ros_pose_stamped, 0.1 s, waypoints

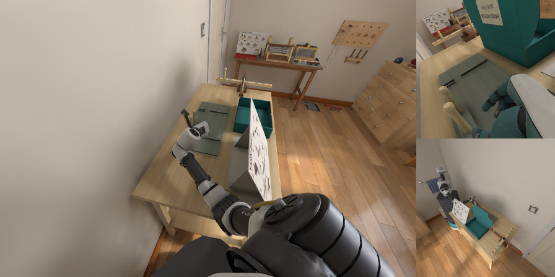R 599 -424 91, 80 -16 -57, -20 -98 -1, 15, tips 15 26 124, 15 68 125, 6 44 74, -10 40 66, -22 39 59. Base. Head -40 42. Camera 83 -57 622, 53 -47 -70, -64 -77 3
pose: {position: {x: 0.5986, y: -0.4245, z: 0.0912}, orientation: {x: 0.883, y: -0.090, z: 0.459, w: 0.044}}
gripper: {position: 0.0152}
thumb: {thumb_x: 0.0150, thumb_y: 0.0257, thumb_z: 0.1244}
index: {index_x: 0.0149, index_y: 0.0680, index_z: 0.1254}
middle: {middle_x: 0.0063, middle_y: 0.0437, middle_z: 0.0739}
ring: {ring_x: -0.0098, ring_y: 0.0403, ring_z: 0.0656}
little: {little_x: -0.0215, little_y: 0.0395, little_z: 0.0592}
base: {forward: 0.0000, left: 0.0000, turn_left: 0.000}
head: {pan: -0.696, tilt: 0.734}

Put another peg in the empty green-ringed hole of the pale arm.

pose: {position: {x: 0.6030, y: -0.4256, z: 0.0882}, orientation: {x: 0.883, y: -0.091, z: 0.458, w: 0.044}}
gripper: {position: 0.0145}
thumb: {thumb_x: 0.0153, thumb_y: 0.0262, thumb_z: 0.1245}
index: {index_x: 0.0151, index_y: 0.0680, index_z: 0.1254}
middle: {middle_x: 0.0062, middle_y: 0.0432, middle_z: 0.0735}
ring: {ring_x: -0.0099, ring_y: 0.0412, ring_z: 0.0648}
little: {little_x: -0.0210, little_y: 0.0396, little_z: 0.0582}
base: {forward: 0.0004, left: 0.0002, turn_left: 0.000}
head: {pan: -0.695, tilt: 0.733}
